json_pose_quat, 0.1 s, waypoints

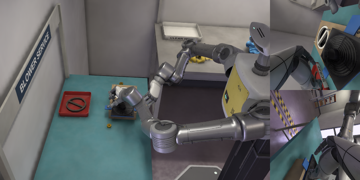R 532 -166 109, 64 3 -76, 1 100 5, 32, tips 13 17 134, 16 85 135, 7 47 80, -11 44 71. L 716 -169 109, 64 -4 -77, 1 100 -5, 32, tips 13 -17 134, 16 -84 135, 6 -47 80, -11 -44 71. Base. Camera 637 936 1162, -4 -76 -65, -100 0 6
{"right": {"position": [0.532, -0.166, 0.109], "rotation": [0.343, 0.014, 0.939, 0.021], "gripper": 0.032, "thumb": [0.013, 0.017, 0.134], "index": [0.016, 0.085, 0.135], "middle": [0.007, 0.047, 0.080], "ring": [-0.011, 0.044, 0.071]}, "left": {"position": [0.716, -0.169, 0.109], "rotation": [0.340, -0.001, 0.940, -0.024], "gripper": 0.032, "thumb": [0.013, -0.017, 0.134], "index": [0.016, -0.084, 0.135], "middle": [0.006, -0.047, 0.080], "ring": [-0.011, -0.044, 0.071]}, "base": [0.000, 0.000, 0.000]}

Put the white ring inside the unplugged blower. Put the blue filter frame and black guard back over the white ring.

{"right": {"position": [0.537, -0.166, 0.099], "rotation": [0.341, 0.016, 0.940, 0.018], "gripper": 0.030, "thumb": [0.014, 0.020, 0.134], "index": [0.016, 0.081, 0.135], "middle": [0.006, 0.047, 0.080], "ring": [-0.011, 0.044, 0.070]}, "left": {"position": [0.721, -0.169, 0.099], "gripper": 0.029, "thumb": [0.014, -0.020, 0.134], "index": [0.016, -0.081, 0.135], "ring": [-0.011, -0.044, 0.070]}}
